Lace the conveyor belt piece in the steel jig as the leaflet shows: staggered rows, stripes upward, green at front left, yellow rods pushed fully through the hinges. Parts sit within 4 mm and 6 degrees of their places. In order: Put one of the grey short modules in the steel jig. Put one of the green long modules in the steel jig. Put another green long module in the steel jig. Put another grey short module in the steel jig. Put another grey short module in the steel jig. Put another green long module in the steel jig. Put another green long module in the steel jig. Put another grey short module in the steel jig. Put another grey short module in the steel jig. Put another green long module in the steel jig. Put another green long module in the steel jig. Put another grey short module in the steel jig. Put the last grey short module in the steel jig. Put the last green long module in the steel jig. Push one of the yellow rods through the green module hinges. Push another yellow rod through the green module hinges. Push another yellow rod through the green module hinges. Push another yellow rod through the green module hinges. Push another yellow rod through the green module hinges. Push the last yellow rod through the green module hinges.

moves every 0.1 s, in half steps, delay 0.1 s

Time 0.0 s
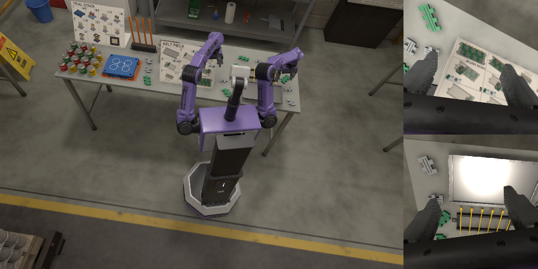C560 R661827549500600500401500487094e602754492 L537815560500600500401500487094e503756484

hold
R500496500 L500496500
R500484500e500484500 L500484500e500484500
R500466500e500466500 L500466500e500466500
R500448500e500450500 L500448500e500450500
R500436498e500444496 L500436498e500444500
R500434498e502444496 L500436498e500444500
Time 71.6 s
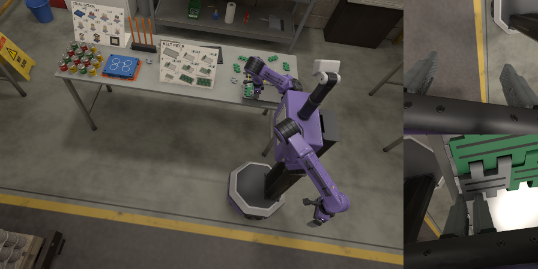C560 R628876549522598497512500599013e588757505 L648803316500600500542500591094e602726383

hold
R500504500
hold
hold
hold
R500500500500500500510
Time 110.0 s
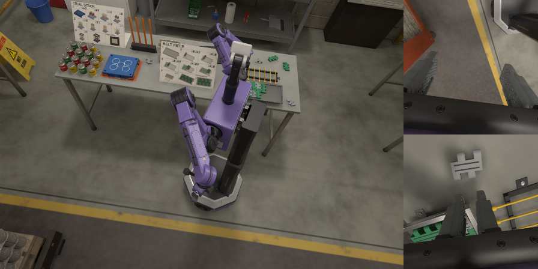C560 R596869597500600500533500594020e538759572 L519803342500600500564500577094e493727419

R490538507
hold
hold
hold
hold
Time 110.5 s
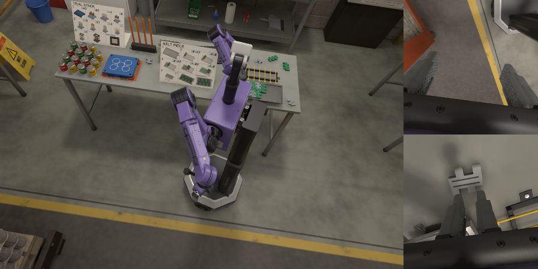C560 R595874598500600500535500594020e539761573 L519803342500600500564500577094e493727419

hold
R508516498
R515532496
R519544495e523528525
R517544495e523530525
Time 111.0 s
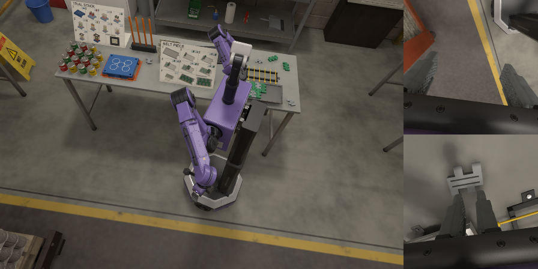C560 R596877597500600500535500594020e540762574 L519803342500600500564500577094e493727419

R512540497e518526520
R505536496e517522516
R501532498e514520513
R499530498e513518511
R500520500e510514507
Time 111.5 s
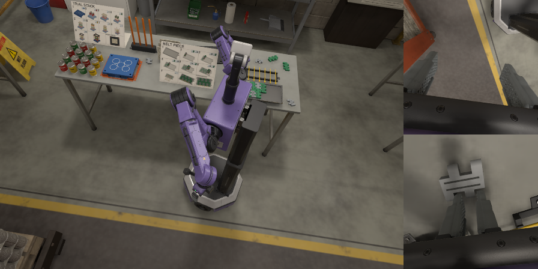C560 R598885597500600500535500594020e544768579 L519803342500600500564500577094e493726419

Re507506504
hold
hold
hold
R502500499501500502480
hold
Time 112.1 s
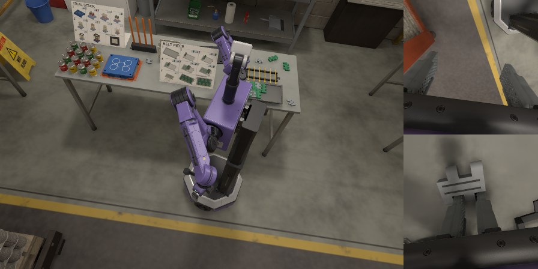C560 R598887597500600500535500594020e546769580 L519803342500600500564500577094e493726419

hold
hold
hold
hold
R500476500
R500448500e474474480
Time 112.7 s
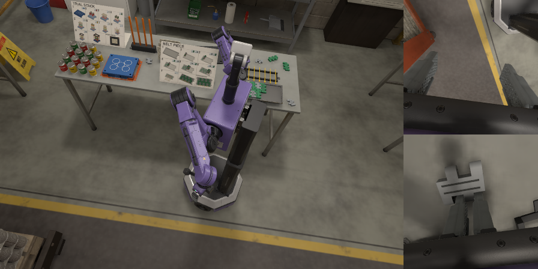C560 R598887597499600500535500594013e546769580 L519803342500600500564500577094e493726419

R500414500500496500500
R505394495499492498500
R526396474499490498500
R552412450500490500500e498460480
R578442428500490500500e525480501
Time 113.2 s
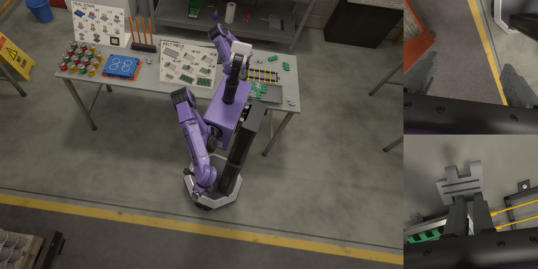C560 R600869595500600500531499595013e540760574 L519803342500600500564500577094e493726419

R593468418500488500500e547498520
R600488412498490501500e563510532
R601496409498490501500e577518537
R601498407499490498500e581526536
R601498407499490498500e586532534
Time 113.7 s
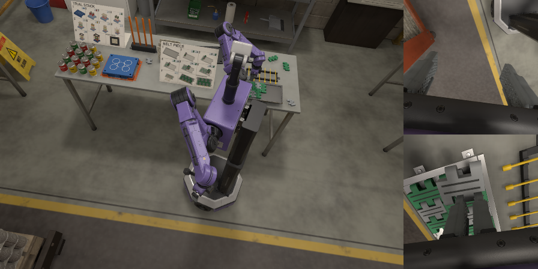C560 R620863578499600500524500597013e550759577 L519803342500600500564500577094e493726419

R601498407499490498500e592538532
R599502410499490498500e599540526
R594512413499490498500e602548521
R584526422499490498500
R560538446
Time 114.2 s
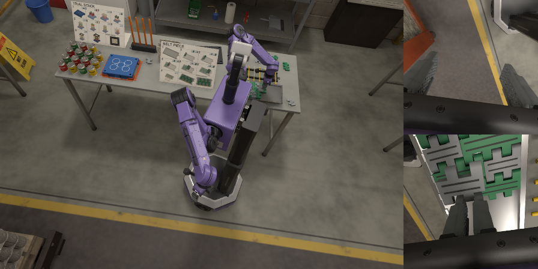C560 R642865557500600500515500599013e574769584 L519803342500600500564500577094e493726419

R533544468500494500500
R513534488
hold
R500504500
hold
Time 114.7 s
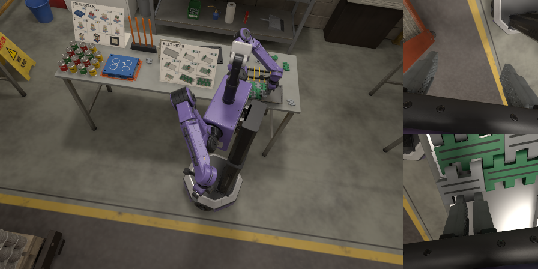C560 R647871553500600500513500599013e582774585 L519803342500600500564500577094e493726419

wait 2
R502500499
R506502498
R510504499
R512506499
R514508498
